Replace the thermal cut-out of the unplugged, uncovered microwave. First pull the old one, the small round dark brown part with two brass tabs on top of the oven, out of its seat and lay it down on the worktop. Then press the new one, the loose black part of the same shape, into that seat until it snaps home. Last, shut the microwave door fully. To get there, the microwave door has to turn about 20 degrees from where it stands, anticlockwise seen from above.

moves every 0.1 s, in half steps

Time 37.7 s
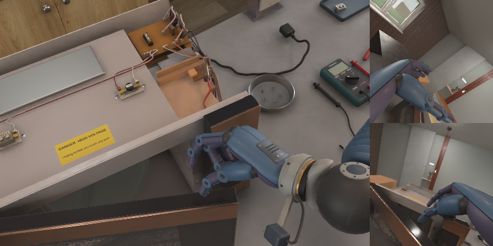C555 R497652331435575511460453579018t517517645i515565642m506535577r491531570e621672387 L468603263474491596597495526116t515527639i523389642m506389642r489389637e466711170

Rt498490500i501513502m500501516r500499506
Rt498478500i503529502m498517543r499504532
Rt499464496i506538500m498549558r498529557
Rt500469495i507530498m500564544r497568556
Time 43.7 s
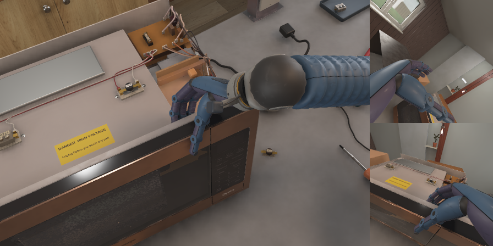C555 R489674368453585476455500589048t514497646i523566642m506556642r489556637e634680389 L468603263474491596597495526116t515527639i523389642m506389642r489389637e466711169

Rt500498500i500501500m500501500r500501500
R502496496t500498498
R504488495t500500498m500501499r500502500
R502476496t500500499i500501500m500502500r500502500
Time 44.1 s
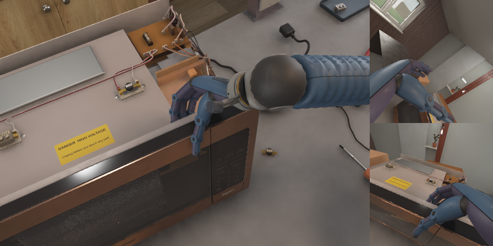C555 R489674368453585477455500590058t514490642i523569643m506557642r489558637e634680389 L468603263474491596597495526116t515527639i523389642m506389642r489389637e466711169

R502462496t500497499i500504499m500505500r500505500
R501446494t500491499i500511499m500512500r500512500
R503426491t500485497i500520499m500516498r500512500e481474496 Le502506503
R510412483t501488497i500519500m501518496r501514499e478466496
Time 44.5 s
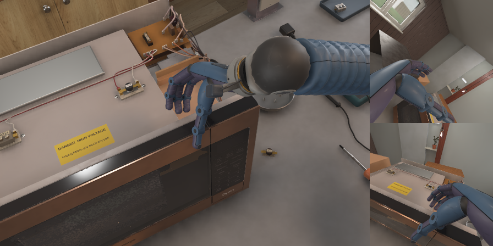C555 R489662368453585476455500589086t514480641i523586642m506575642r489571637e631676389 L468603264474491596597494526116t515527639i523389642m506389642r489389637e466711170

R520426462t501494498m500516499r500516500
R526444443t501500500m500510500r500516500
R528462442t500502501m500507501r500512500
R527476450t500502501
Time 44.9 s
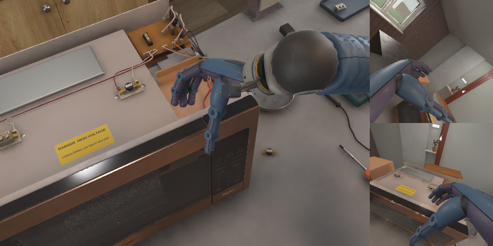C555 R495652357452585477456499590099t515478640i523592642m506590642r490591638e629671388 L468603263474491596597494526116t515527639i523389642m506389642r489389637e466711170

R520486462t500502501
R514490474
R508490483t500502500
R505492487t500502500
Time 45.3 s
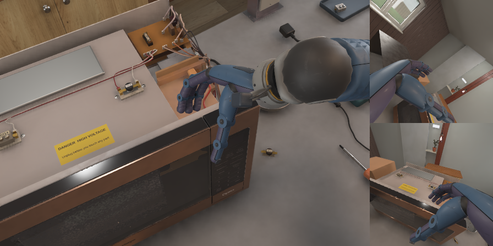C555 R497651353452585477455500590096t515481641i523592642m506592642r490592638e629670388 L468603263474491596597495526116t515527639i523389642m506389642r489389637e466711170

Rt500503500
hold
Rt499503500
hold
Rt500503500
hold
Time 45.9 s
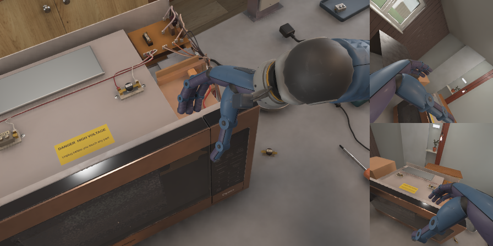C555 R497651352453585477455500589092t515485641i523592642m506592642r490592638e629670388 L468603263474491596597495526116t515527639i523389642m506389642r489389637e466711170

Rt500503500
Rt500503501
Rt500505500
Rt500504499
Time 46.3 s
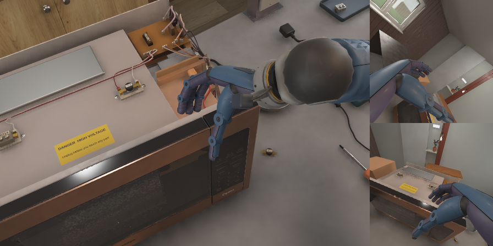C555 R497651352453585477455500589089t515488642i523592642m506592642r490592638e629670388 L468603263474491596597495526116t515527639i523389642m506389642r489389637e466711170

hold
hold
hold
hold
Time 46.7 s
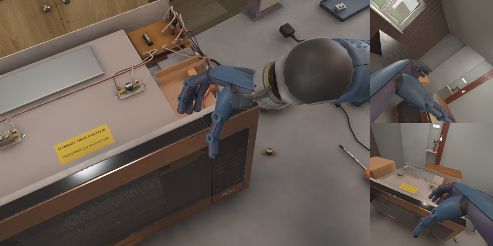C555 R497651352453585477455500589086t515491641i523592642m506592642r490592638e629670388 L468603263474491596597495526116t515527639i523389642m506389642r489389637e466711170

hold
hold
hold
hold
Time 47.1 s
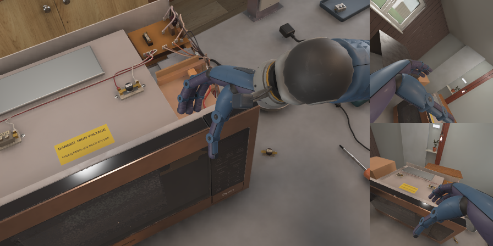C555 R497651352453585477455500589086t515491641i523592642m506592642r490592638e629670388 L468603263474491596597495526116t515527639i523389642m506389642r489389637e466711170

done
